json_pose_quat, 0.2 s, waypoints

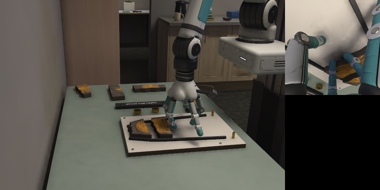R 407 223 894, 0 0 -100, 100 -7 0, 54, tips 0 -35 147, 108 -35 134, 21 28 147, -20 28 147, -109 -35 132. Base. Camera 691 1143 1332, -15 -93 -34, -99 16 1
{"arm": {"position": [0.407, 0.223, 0.894], "rotation": [0.003, 0.733, 0.681, 0.000], "gripper": 0.054, "thumb": [0.000, -0.035, 0.147], "index": [0.108, -0.035, 0.134], "middle": [0.021, 0.028, 0.147], "ring": [-0.020, 0.028, 0.147], "little": [-0.109, -0.035, 0.132]}, "base": [0.000, 0.000, 0.000]}

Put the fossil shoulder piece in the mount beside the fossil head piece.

{"arm": {"position": [0.414, 0.224, 0.886], "rotation": [0.001, 0.733, 0.680, -0.001], "gripper": 0.053, "thumb": [0.000, -0.034, 0.147], "index": [0.112, -0.036, 0.130], "middle": [0.021, 0.027, 0.147], "ring": [-0.020, 0.027, 0.146], "little": [-0.112, -0.036, 0.130]}}
